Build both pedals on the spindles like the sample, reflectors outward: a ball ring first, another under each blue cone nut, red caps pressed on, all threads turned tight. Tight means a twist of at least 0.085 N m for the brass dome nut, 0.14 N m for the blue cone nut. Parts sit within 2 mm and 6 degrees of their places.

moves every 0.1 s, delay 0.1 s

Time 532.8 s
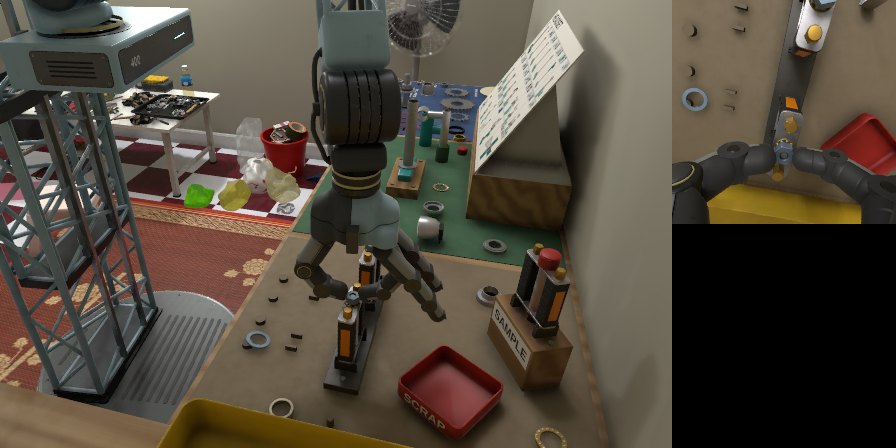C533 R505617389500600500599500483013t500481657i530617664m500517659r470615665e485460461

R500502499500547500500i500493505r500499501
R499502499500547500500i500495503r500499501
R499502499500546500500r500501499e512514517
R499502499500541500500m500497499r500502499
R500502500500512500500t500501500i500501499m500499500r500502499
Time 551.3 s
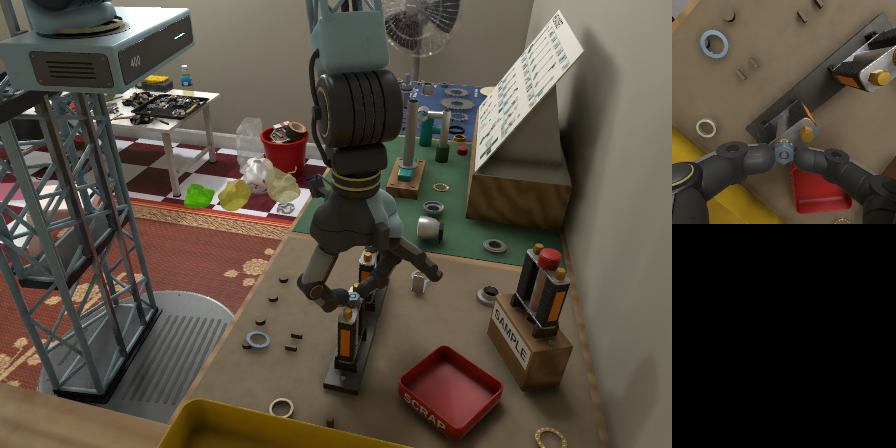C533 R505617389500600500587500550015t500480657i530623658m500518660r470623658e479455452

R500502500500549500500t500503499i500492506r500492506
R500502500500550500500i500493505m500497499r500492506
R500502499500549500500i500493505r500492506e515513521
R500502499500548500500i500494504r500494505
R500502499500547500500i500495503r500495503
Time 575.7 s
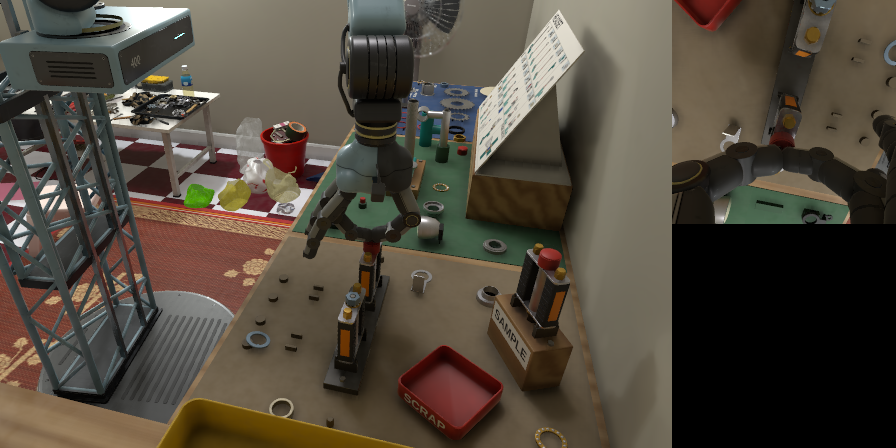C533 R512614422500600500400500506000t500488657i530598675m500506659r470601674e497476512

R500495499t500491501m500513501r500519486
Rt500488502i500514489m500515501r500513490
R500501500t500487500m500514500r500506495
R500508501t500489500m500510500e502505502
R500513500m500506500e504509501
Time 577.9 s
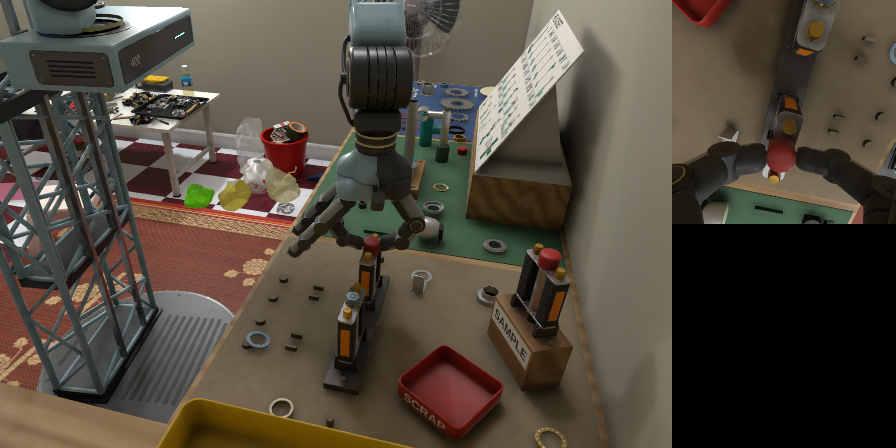C533 R512618422500600500400500506023t500473657i530619662m500520660r470619661e499478511

R500499500i500494505r500492506
R500498500r500493505
R500497500i500497502r500494504
hold
hold
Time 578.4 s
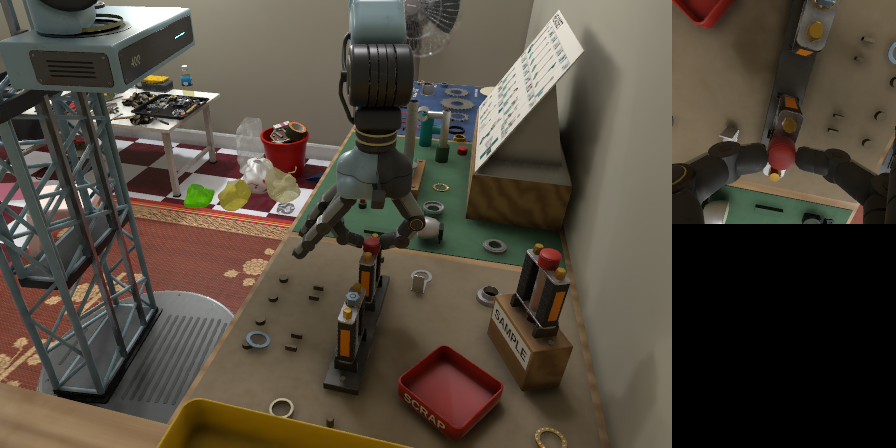C533 R512617422500600500400500506023t500474658i530612667m500520660r470609669e498478512

Ri500499501m500495498r500497502
Ri500497502r500497502
Ri500497501m500496499r500498501
Rt500501500i500500499m500499500r500501499
Rt500499500i500503498m500501500
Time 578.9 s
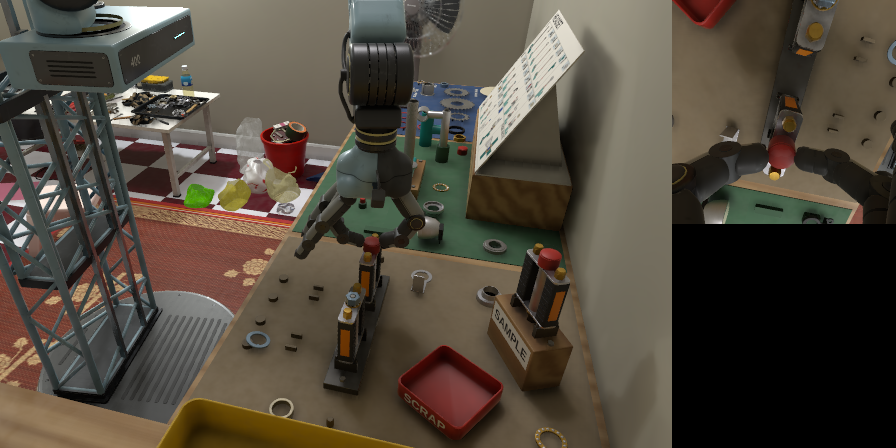C533 R512617422500600500400500506022t500474658i530609669m500519660r470606671e498478512

Rr500502499
Rt500499500m500501500
Rt500498500m500501500
Rt500498500m500502500
hold
Rt500499500i500501499r500502498
Rt500501500i500506495m500502500r500509494
Ri500509493m500502500r500513491
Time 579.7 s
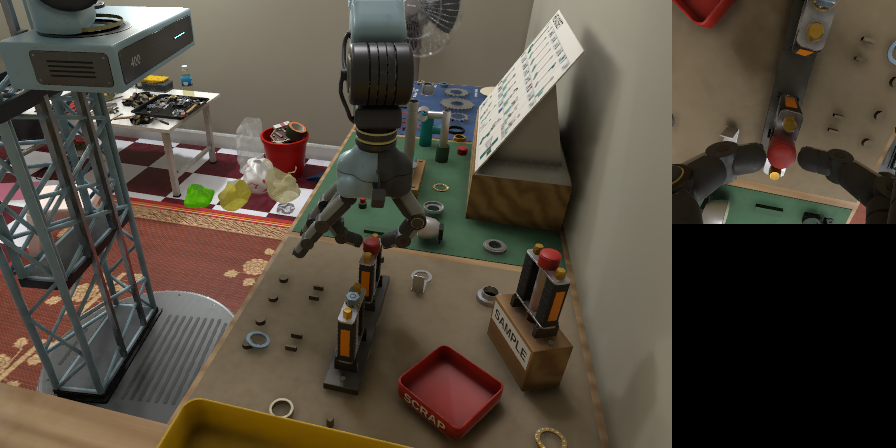C533 R512617422500600500400500506028t500471658i530613667m500523660r470608669e498478512

Rt500499500i500509493m500504500r500512491
R500498500t500499500i500507494r500507494
R500488500r500505496
R501477503500497500500
R504467512500486499500e486475515
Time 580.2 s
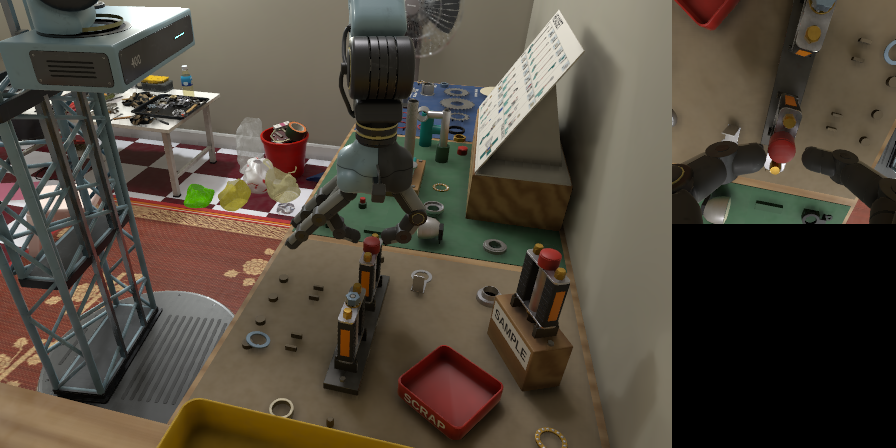C533 R512615422500600500400500505032t500471658i530623658m500527660r470623659e498476512

R509465522500474499500t500499500i500501499m500501500e481468521
R513476532500463500500t500495500m500504500r500502498e480469520
R515490538500455500500t500492500m500508500e482474517
R516499541500451499500t500489506m500510505e483479515
R517500542500450499500t500488511m500511510e484480513
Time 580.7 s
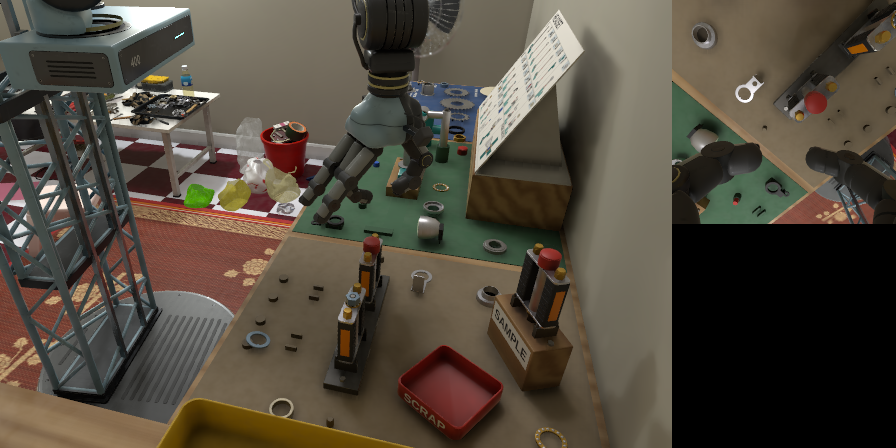C533 R518601436501600500415501447042t500467658i530625657m500532661r470623659e489462521

R516500542500450499500t500488515m500511515e485481511
R517501542500450498500t500488513m500508511e485481508
R516502542500451498500t500489508m500510507
R516501541499451498500t500489504m500511503
R517500541499450498500t500489501m500512502e487485505
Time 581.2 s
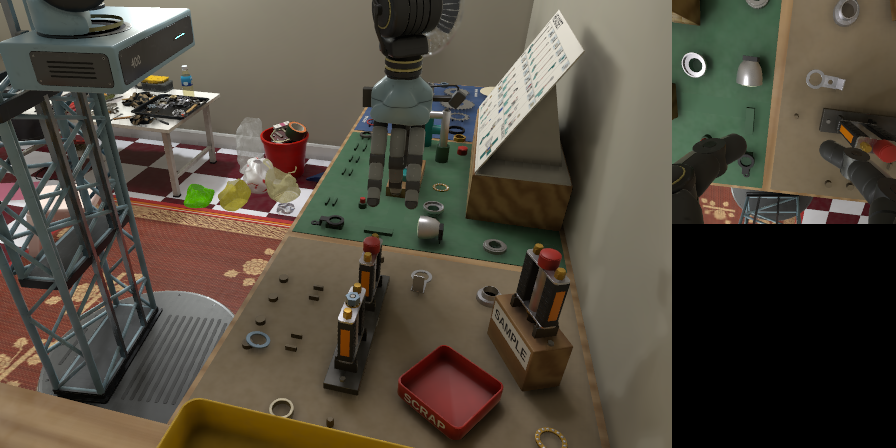C533 R527601459503600501491502400077t500448676i530625657m500549677r470623659e481452526

R517501542499450499500t500489500m500512501
R517501543499451499500t500489499m500512500
R517501544499451498500t500489499m500512500
R518501545499451497500t500488500m500512500e491490502
R519501548498451498500t500487500m500511500
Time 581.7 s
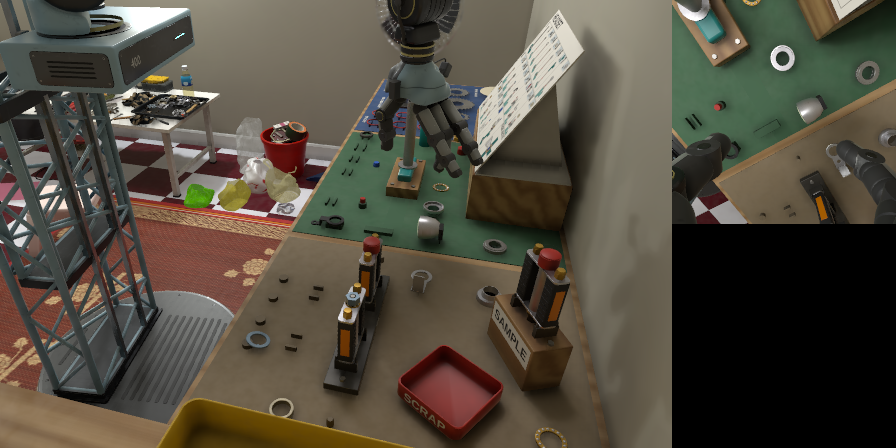C533 R536601481504600502574498433112t500432676i530625657m500567678r470623659e476446528

R519501551498451498500t500488500m500509500
R521500553498451498500
R522500555498451498500t500497500e497499507
R524501559498451498500e499503510
R525502563498452497500e500505512
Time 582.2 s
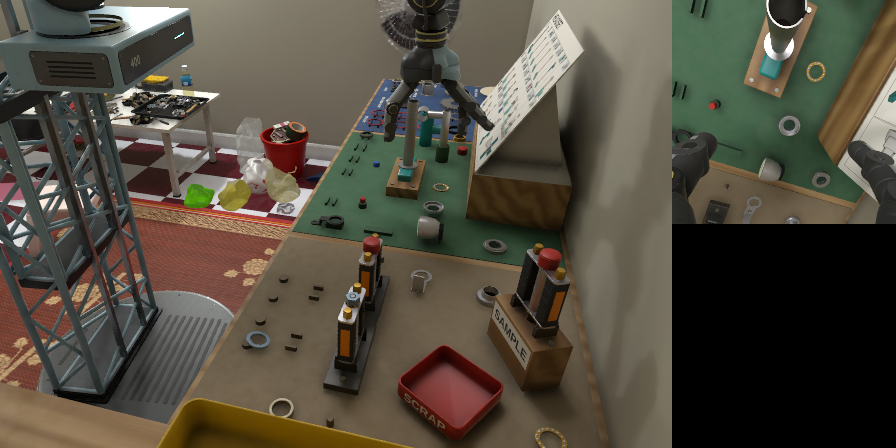C533 R547601509506600502598494518135t500419676i530625657m500578678r470623659e473444531

R525501564498454497500e501508513
R525501565498458497500e502511515
R526502565498461498500e504514516
R526501566498465498500e505517517
R526501566499469498500e505519519
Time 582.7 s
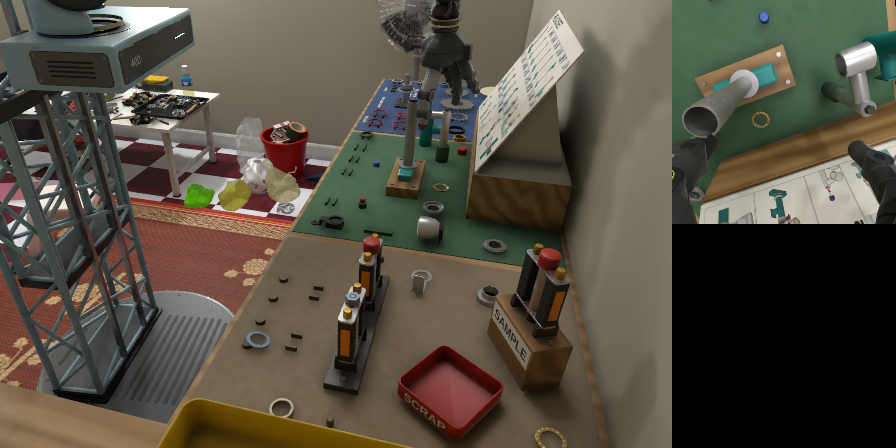C533 R561602544507600503555494584135t500419676i530625657m500578678r470623659e474450540

R526501566499472497500
R526501566499474498500
R526501565499474498500
R526502565499474498500
R526506564499475497500e511540521
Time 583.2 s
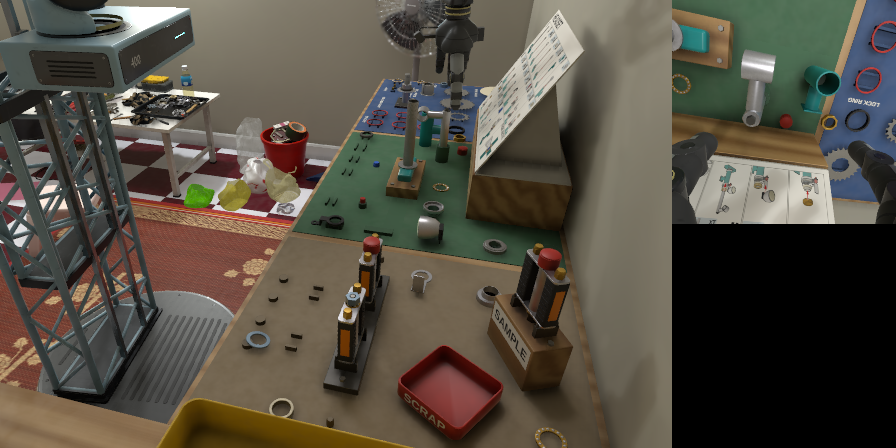C533 R573602575507600504511495599135t500419676i530625657m500578678r470623659e479464550

R524514562499476497500
R518534547499482498500
R512554529500489499500
R506564512501495499500
R502561503
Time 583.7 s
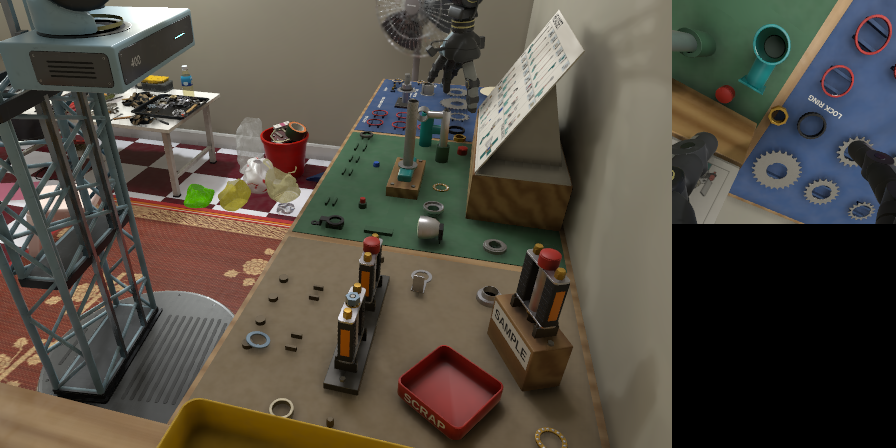C533 R584618603508600504473498596135t500419676i530625657m500578678r470623659e486491559

R500547499
R500532497
R500516498
hold
hold
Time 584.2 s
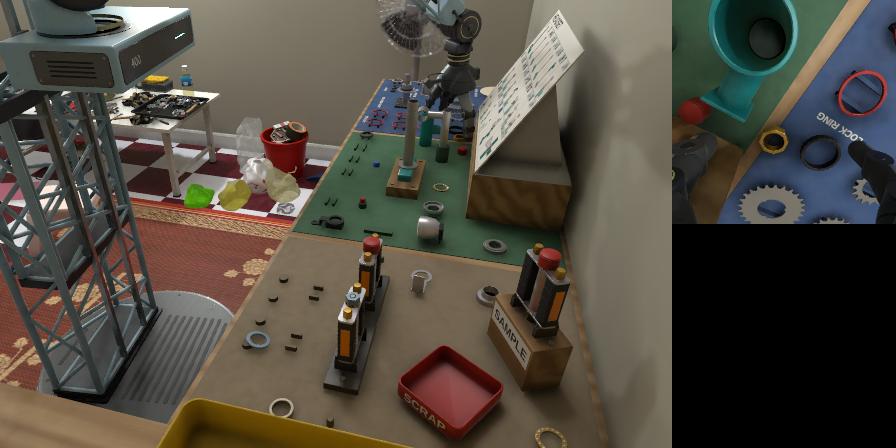C533 R584636603508600505472498596135t500419676i530625657m500578678r470623659e489506559

hold
R500501499
hold
R500501499
R500501499
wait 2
R499508498
R499515497e499508503
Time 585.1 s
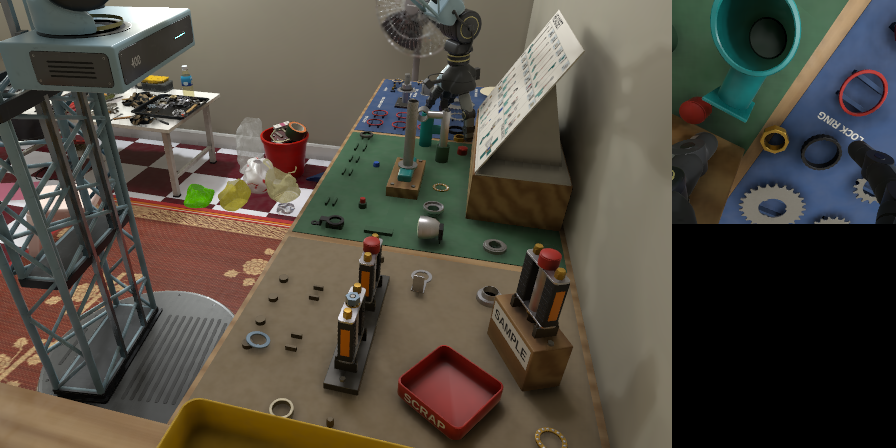C533 R585635603509599505473498596135t500419676i530625657m500578678r470623659e489506559

R499518498
R499514499
R498510497500500501500
R497505495501500502500
R496501493502500503500
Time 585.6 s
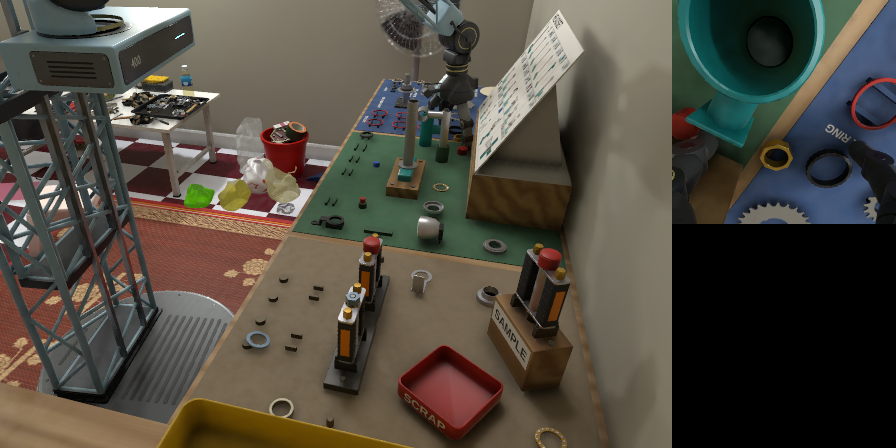C533 R584642602509600505473498596135t500419676i530625657m500578678r470623659e490511560

R495500490503500504500
R495500489502501505500
R495501490501502505500
R495501491500502505500
R496502491500503504500t500501499
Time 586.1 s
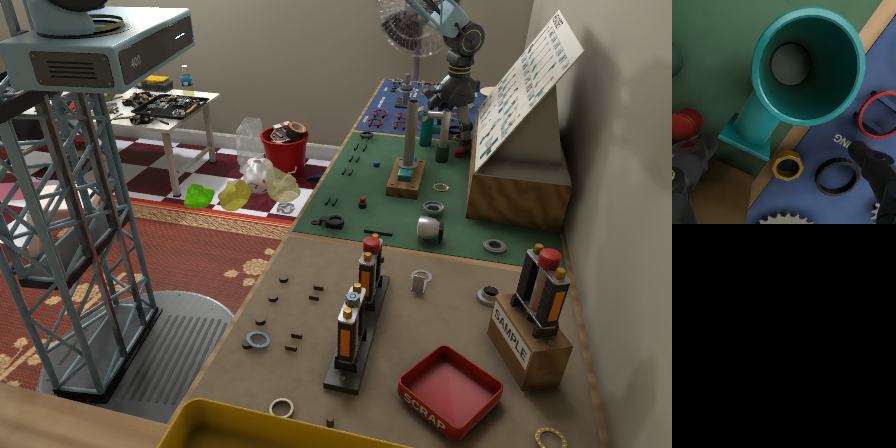C533 R582642598502600507474494596135t500419676i530625657m500578678r470623659e492509555

R498502495500502503500
R499502498
hold
hold
R503501498501501499500
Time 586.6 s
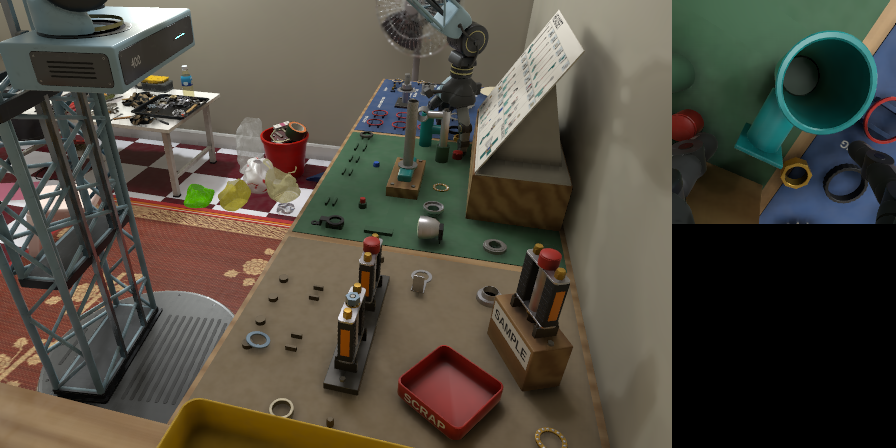C533 R580642595498600506477493597134t500420675i530625657m500578678r470623659e493510554

R506502495500501497500t500500501
R506504494499500494500
R503504494498500492500
R498504495498499496500
R495503495498498502500
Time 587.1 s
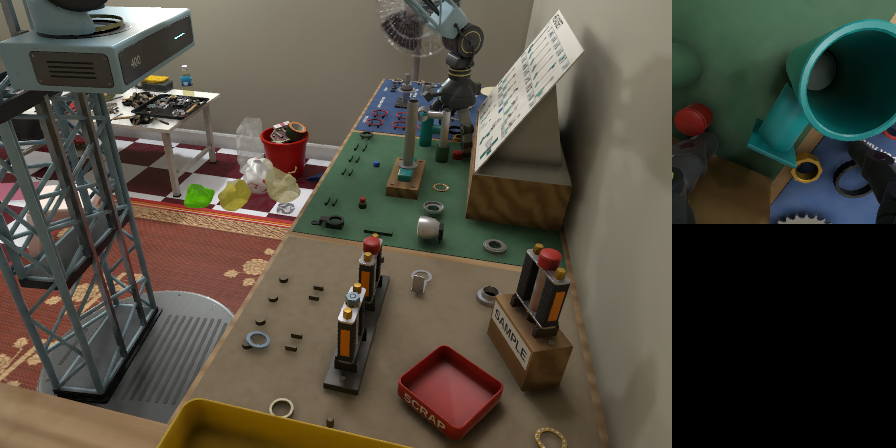C533 R582642593506600504477498597134t500420676i530625657m500578678r470623659e491507556

R494502496499497506500
R494501497499497506500
hold
R499501500500499501500
hold
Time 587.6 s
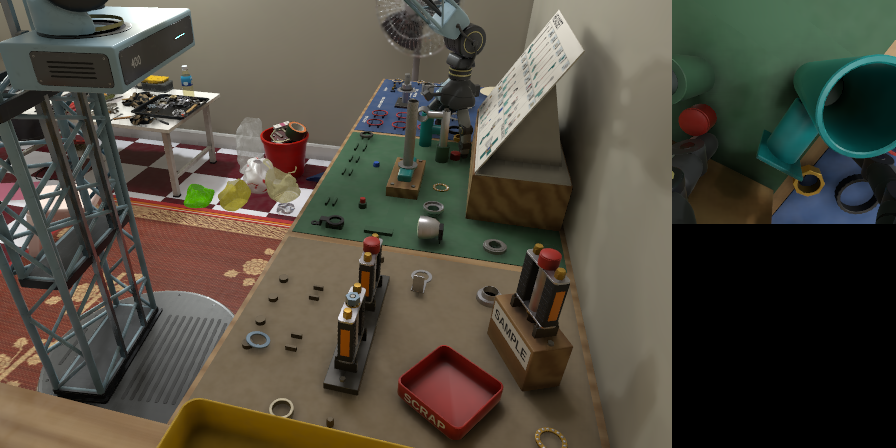C533 R580643591499600501473498596135t500420676i530625657m500578678r470623659e492508555

R500501500
hold
hold
hold
R500502501
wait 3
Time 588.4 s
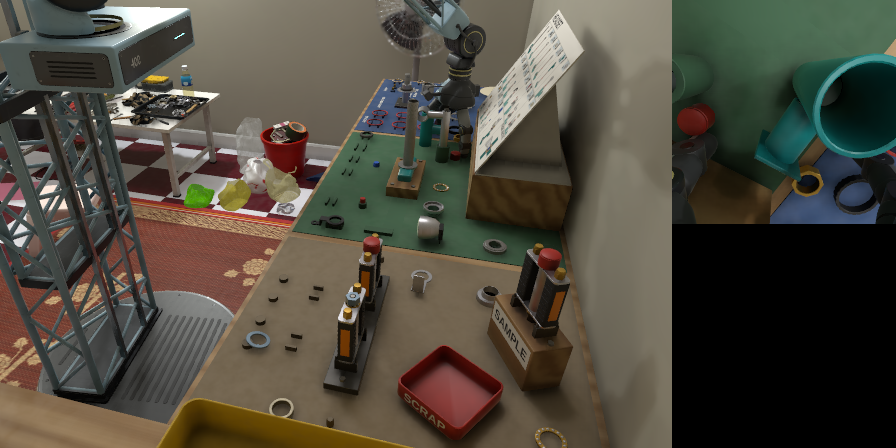C533 R580643592499600501473499596135t500419676i530625657m500578678r470623659e492509555

R501501496502500498500
R503501491502501495500t500501500
R505502487502504494500
R505502488502507495500
R502502488501507501500
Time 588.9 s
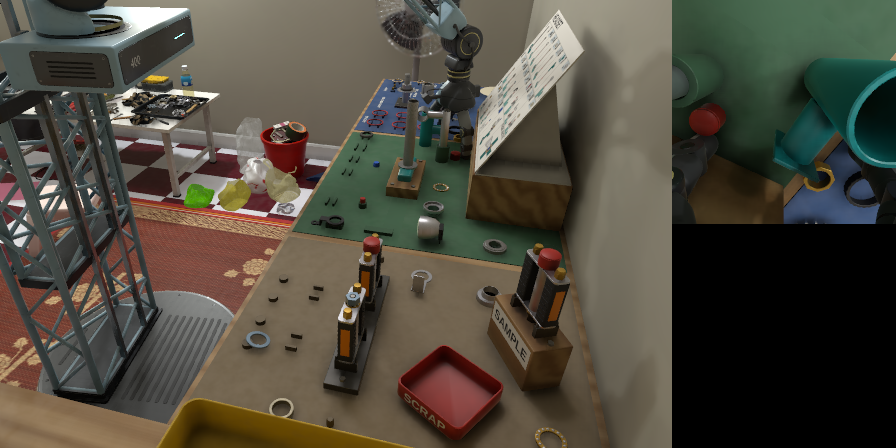C533 R582643588506600503476499597134t500420676i530625657m500578678r470623659e491504555

R498502488499505507500
R499502489499507507500
R500502493500511504500
R498501499501510502500
R496501505
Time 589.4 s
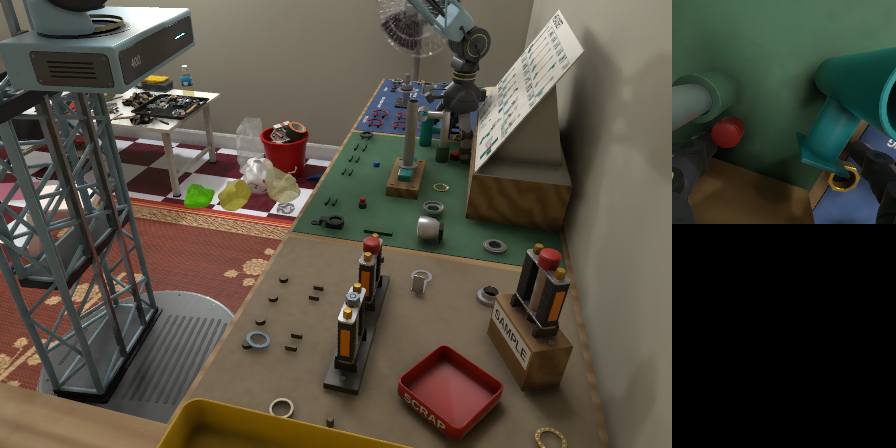C533 R581643583499600501491499600134t500420676i530625657m500578678r470623659e493506553

R495502509501502500500
R495502510
R495502510t500501500
R495501510
R495501510
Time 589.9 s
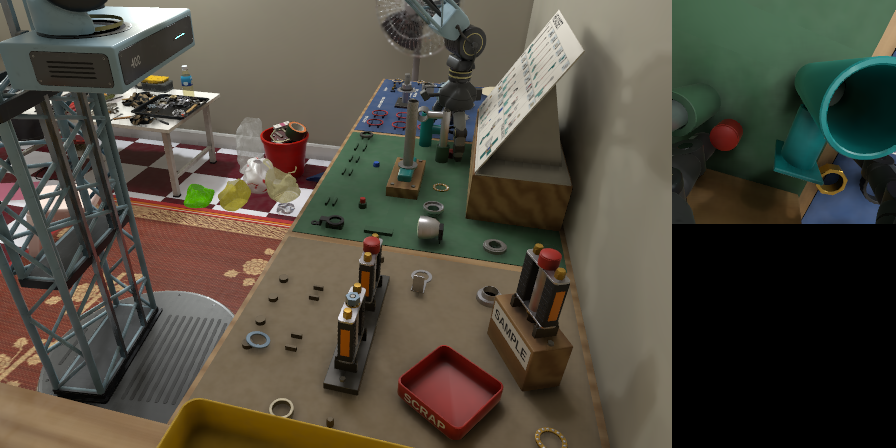C533 R579643587499600502494498600136t500418675i530625657m500578678r470623659e492506555

R495501509t500502501
R497501505
Rt500502501
R500502500
hold
R501502501t500502501
R504502503
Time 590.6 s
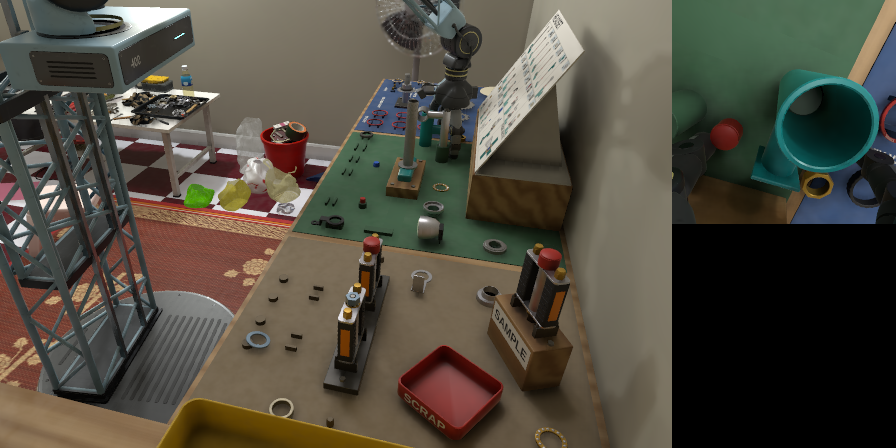C533 R577643591499600502494498600135t500419676i530625657m500578678r470623659e491506557

R508501505501499500500t500503501
R507499507504497500500
R503497507507496500500t500503500
R497498506506499500500
R493500504504501500500e498489501
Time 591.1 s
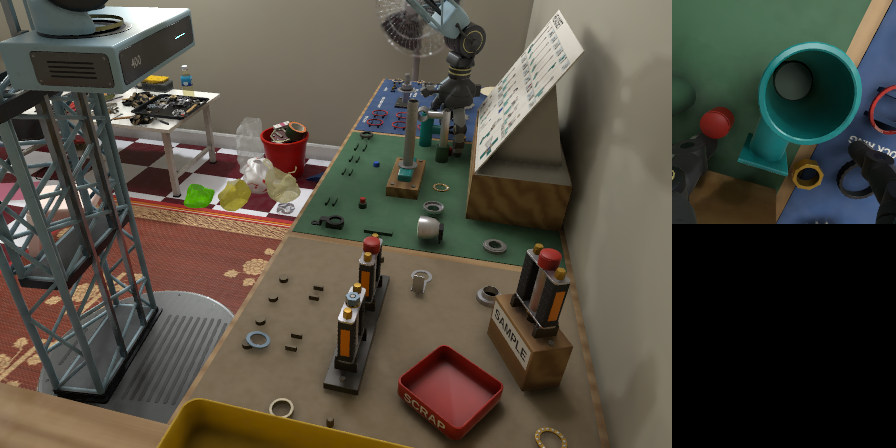C533 R580642594499600506491494599135t500420676i530625657m500578678r470623659e492507555

R490501505502502501500e496489502
R489501504502502501500e497489501
R490501502503500500500t500501500
R489500502503498500500
R489500501504498501500
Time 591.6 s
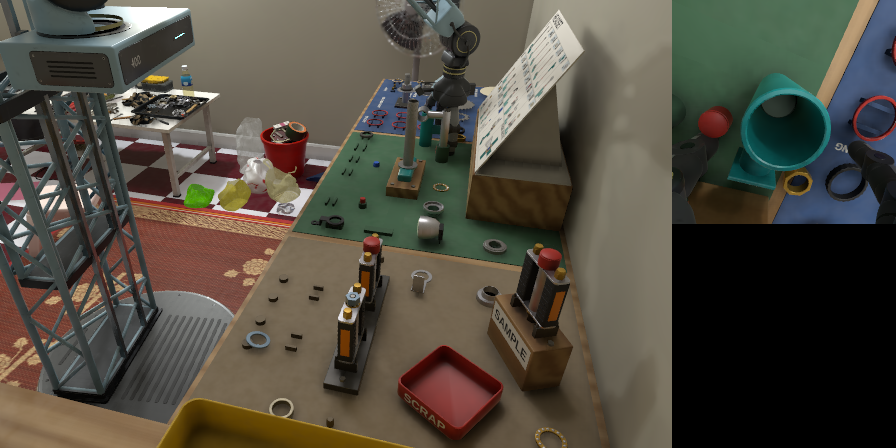C533 R575641596499600510493490599134t500421676i530625657m500578678r470623659e491502555

R491500501504498501500t500500501
R495501500
hold
hold
Rt500501500
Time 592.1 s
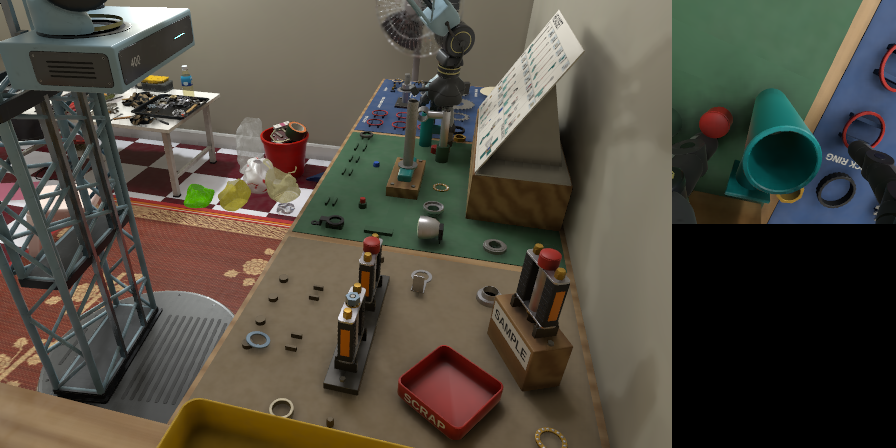C533 R572640596498599513490487599135t500420676i530625657m500578678r470623659e491498553

hold
R501502504
R501502507
R498502506
R493502503
R490502502
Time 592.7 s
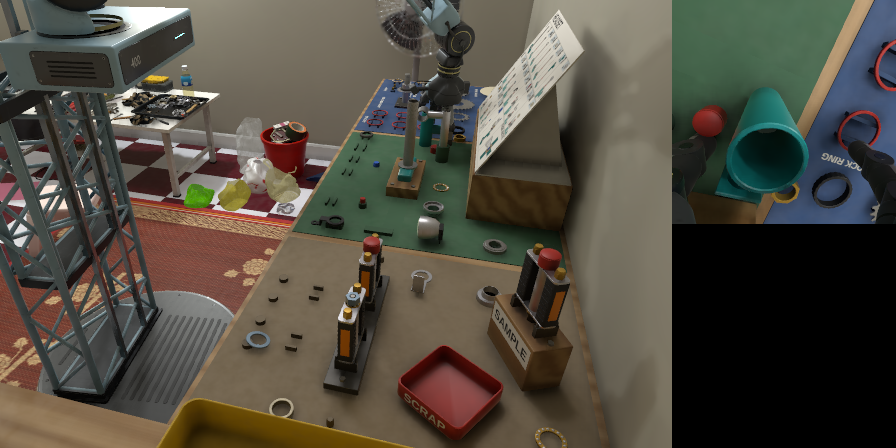C533 R572640598498599513490487599136t500419676i530625657m500578678r470623659e491499554

R488502501t500502501
R488502501t500503501
R489502501
R490502501
R491502501
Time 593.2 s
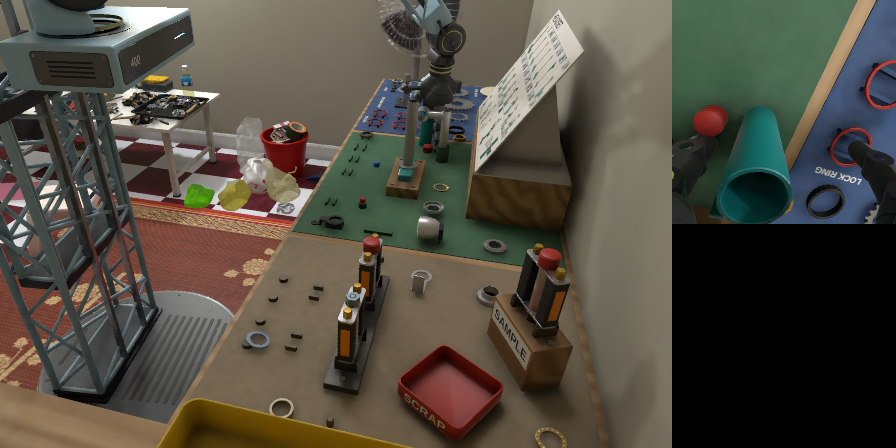C533 R566640599498599513490487599135t500419676i530625657m500578678r470623659e489494555

R494502500
Rt500502500
hold
hold
R498502502
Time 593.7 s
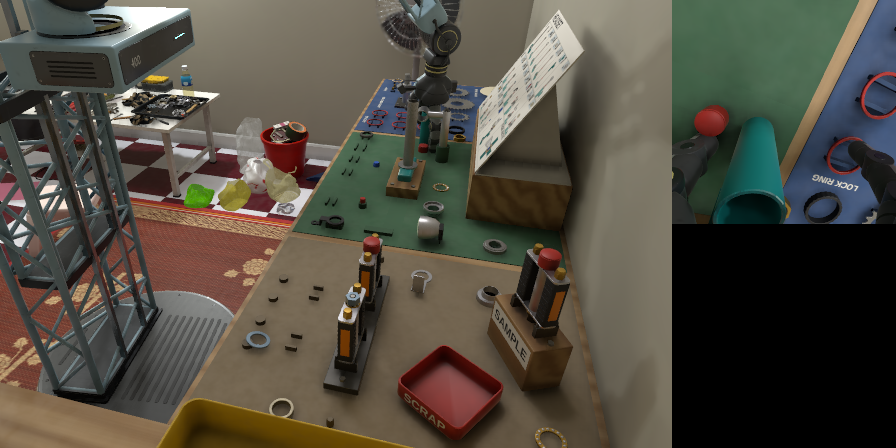C533 R563640599498599513490487599134t500420676i530625657m500578678r470623659e488492556

R496502504
R493502504
R490502503
R487502501t500501500
R487502501
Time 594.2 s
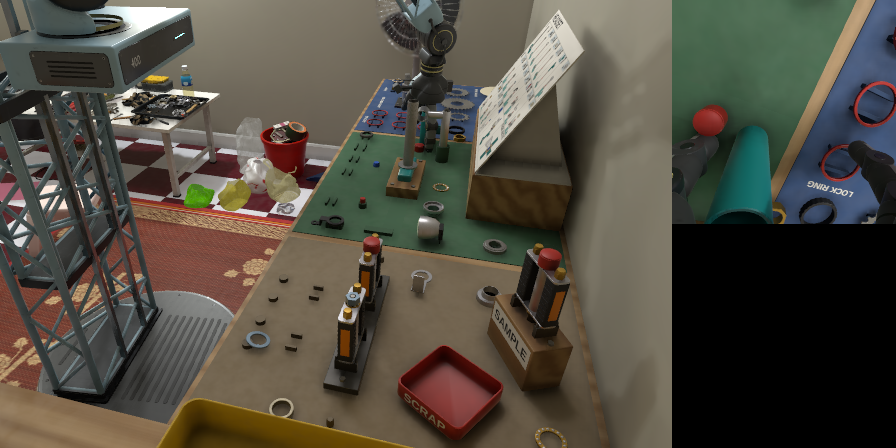C533 R561640600498599513490487599134t500420676i530625657m500578678r470623659e487491557

R488502501
R489502501
R493502501t500500501
hold
hold
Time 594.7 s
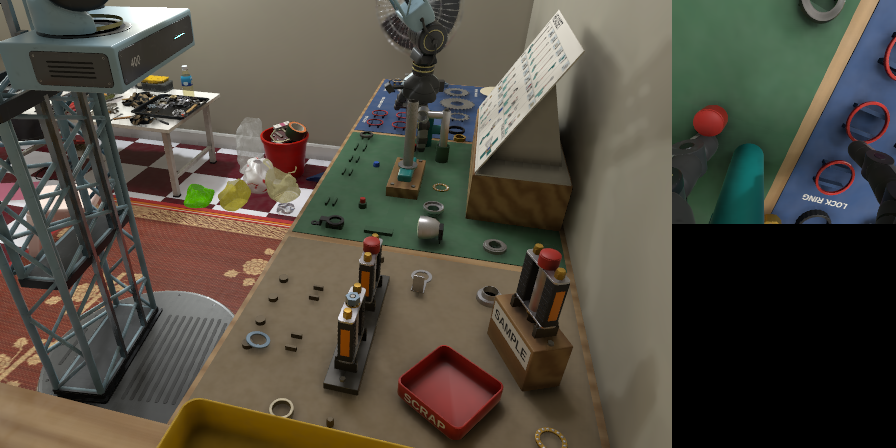C533 R555640601498599513490487599135t500420676i530625657m500578678r470623659e486487557

hold
R498502501
R495502503
R492502503t500501500
R490502502
R488502501
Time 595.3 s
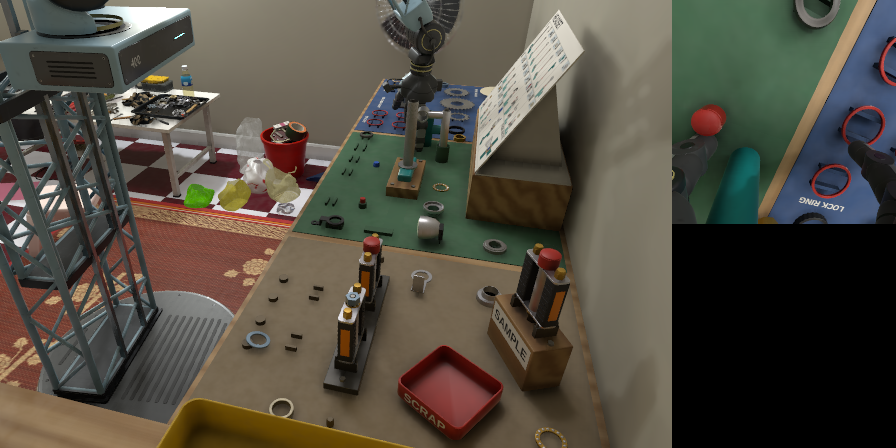C533 R553640602498599513490487599135t500419676i530625657m500578678r470623659e485487558

R488502501
R488502500e496493502
R490502500
R494502501
R498502501
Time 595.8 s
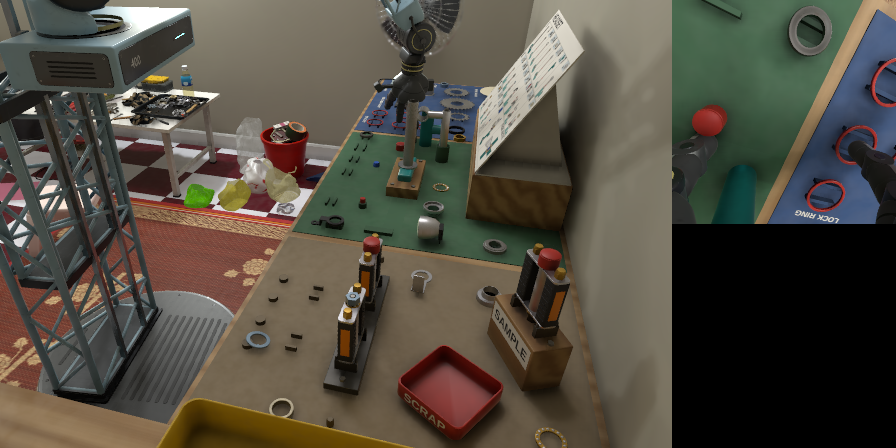C533 R548640602498599513490487599135t500419676i530625657m500578678r470623659e482483560

hold
Rt500502500
hold
R502501499
R503499499
R503493499
R502487500t500500501
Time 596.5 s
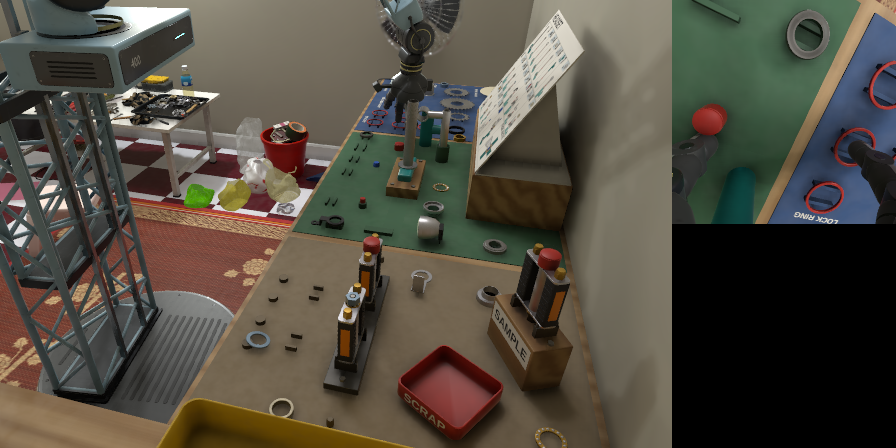C533 R547640602498599513490487599134t500420676i530625657m500578678r470623659e483483560

R500485500t500499500
R499488500
R500493500
hold
hold
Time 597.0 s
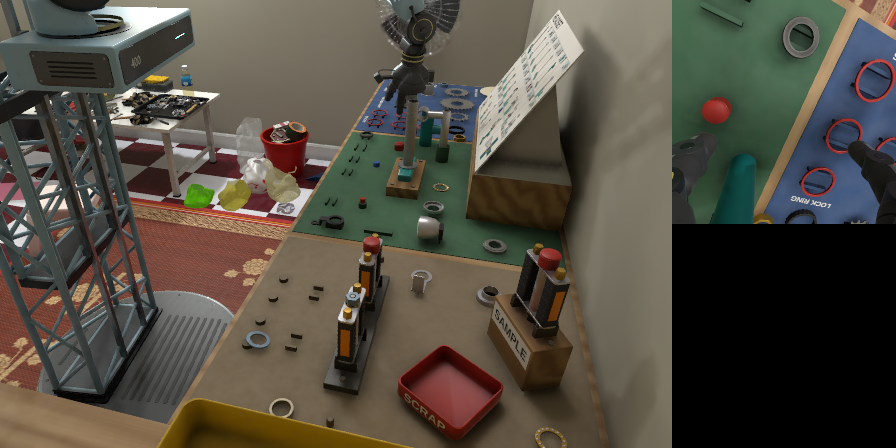C533 R548633602498599514490486598135t500420676i530625657m500578678r470623659e481478558

R500501500
R499499499t500502500m500499500r500502498
R495494494499501499500t500506500m500496500
R489490487498503498500t500509500m500493500
R477491475497506495500t500511500m500490500
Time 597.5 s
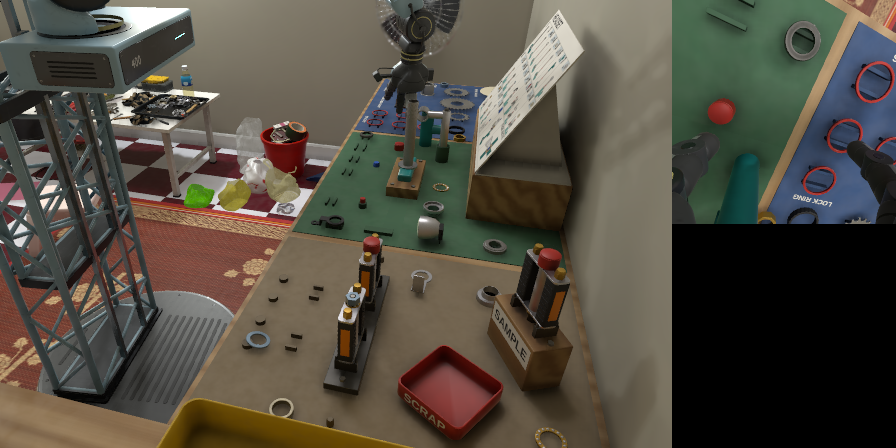C533 R546632601499599513491487599129t500423676i530625657m500575678r470622659e481477558

R472496464496509493500m500489500
R487504464494512491500t500506500m500489500
R507510472493513489500t500505500m500489500
R512517485495509492500t500506500m500489500
R507519494497505496500t500507500m500489500
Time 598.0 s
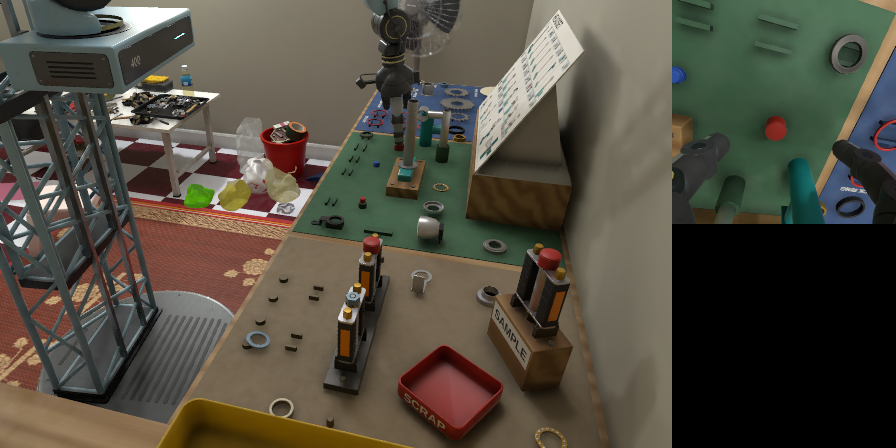C533 R542632585515599503508495600103t500433676i530625657m500559678r470622659e472467563

R504513497t500508500m500489500
R501506500t500509500m500488494
R500501501t500509500m500488489
Rt500509500m500489485
Rt500509500m500490487
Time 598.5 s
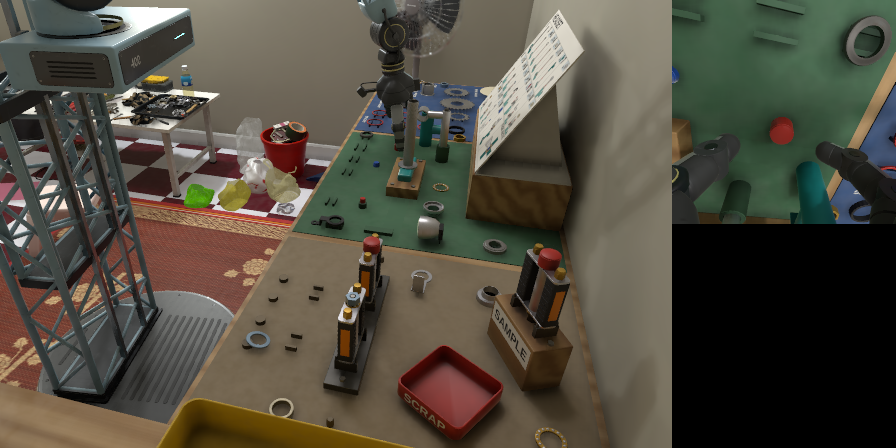C533 R543636584517598501511497599073t500444676i530625657m500540671r470622659e471471567

Rt500509495m500491492
Rt500510490m500497496
Rt500511486m500497499
Rt500511486m500497500
Rt500510490
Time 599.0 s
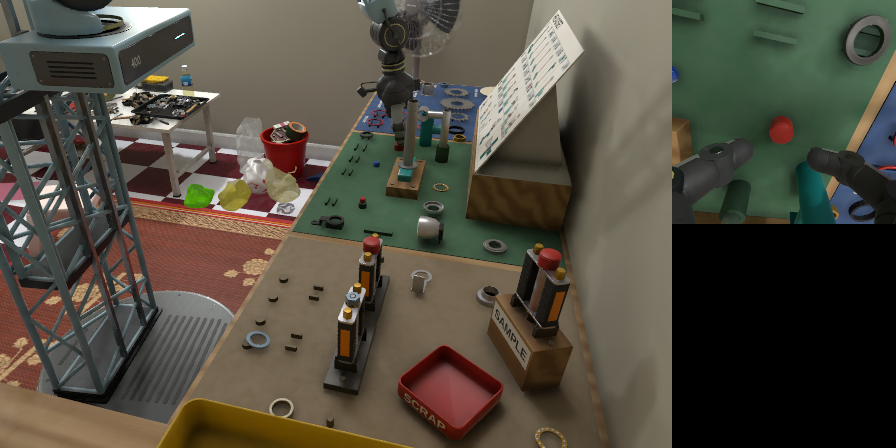C533 R543636584517598501511497599048t500460665i530625657m500531660r470622659e471471567

Rt500508495
Rt500496504i500499501m500497499r500502498
Rt500494503i500500501m500499500r500503497
Rt500498500
Rt500503497r500503497
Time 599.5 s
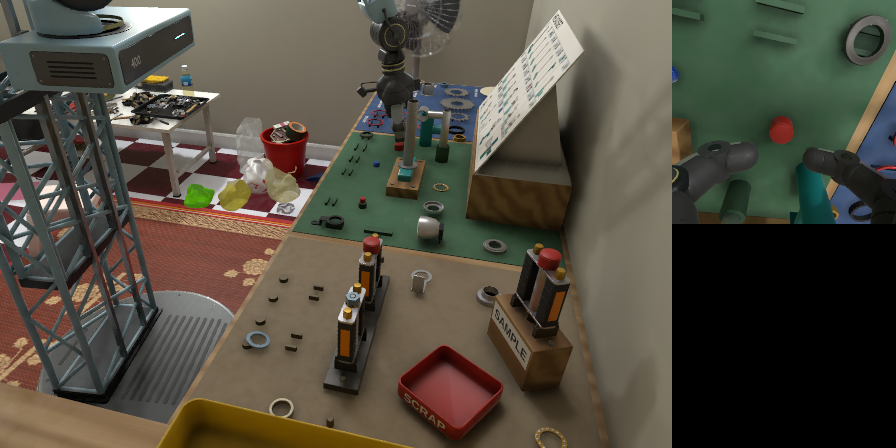C533 R543636584517598501511497599041t500463661i530625657m500527660r470622660e471471567

hold
R500507500t500503499i500501499
R500519500t500504500e505513504
R500526499r500505496e507518504
R500524500e506516503
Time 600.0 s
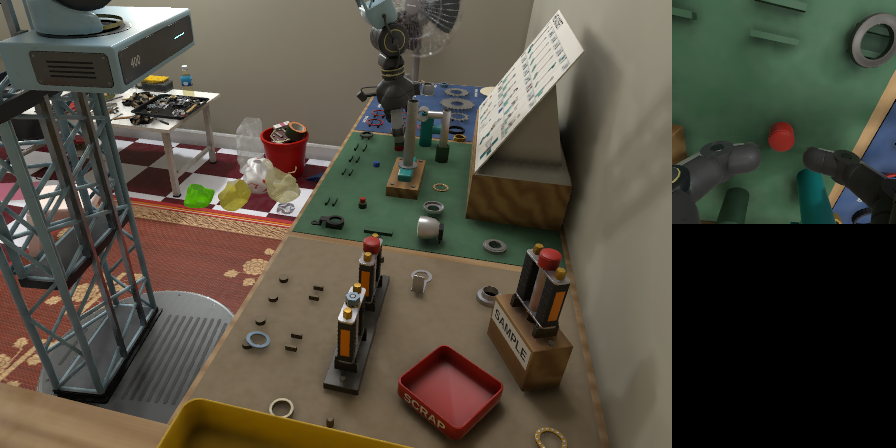C533 R543641584517599501511497599036t500468658i530623658m500528660r470621660e472474568

R499515500e504510501
R499507500r500501499e502504500
Re500499499
hold
Rt500503500m500497500
Rt500505500m500495500
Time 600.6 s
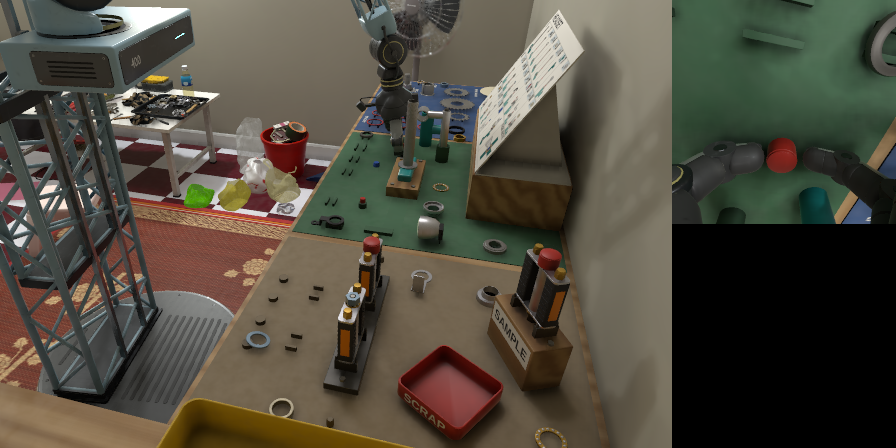C533 R543647584517598501511497599035t500470658i530623658m500528660r470625657e474479569

Rm500495500
Rt500504500m500495500
Rt500503500m500495500
Rt500498500m500499500
Rt500500498i500500499m500497498r500498502
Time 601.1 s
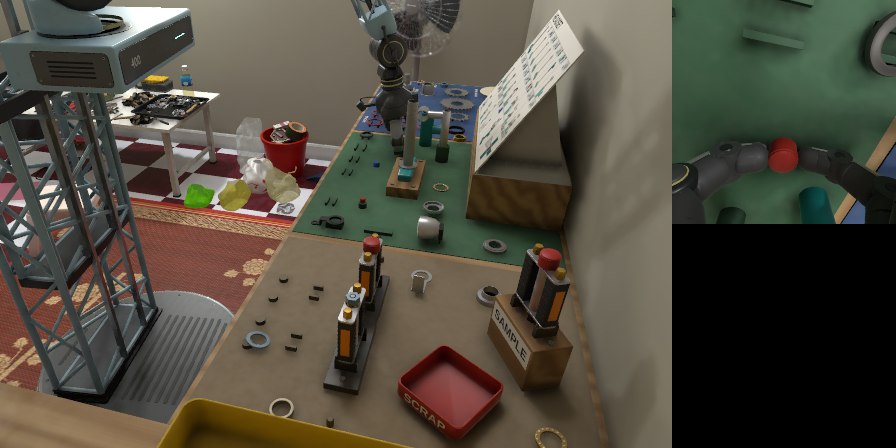C533 R543646584517598501511497599025t500474659i530623658m500522660r470625657e474479569

Rt500502498i500497502m500495497r500494505
Rt500504497i500493506m500493496r500493506
Rt500504498i500493506r500493506
Rt500505498i500493505m500493498r500492506
Rt500505499i500493505r500492506
